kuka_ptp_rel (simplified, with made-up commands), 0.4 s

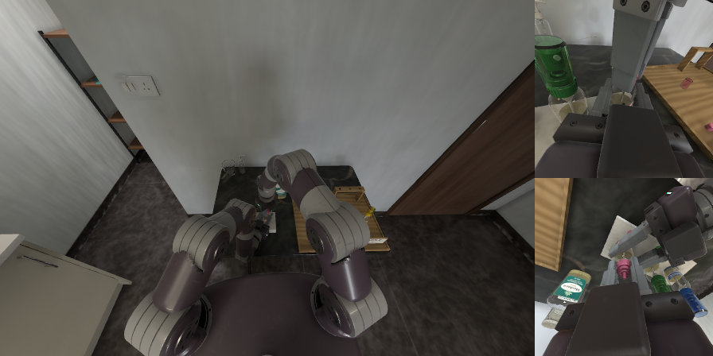R joints -19 40 32 78 -1 29 166, 467 -50 131, 1 0 -100, -55 83 -1, 25. L joints -30 65 51 76 0 -91 0, 470 -51 93, 85 -50 -18, -50 -86 0, 39. Torso joints 760. Base. Head -6 49. Camera 21 -8 888, 66 -7 -75, -10 -100 0

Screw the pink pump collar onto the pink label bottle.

R: PTP_REL {A1 0.15, A2 0.30, A3 -0.21, A4 -0.32, A5 0.58, A6 0.53, A7 -0.13}
R: GRIP(40.4)
L: GRIP(28.5)
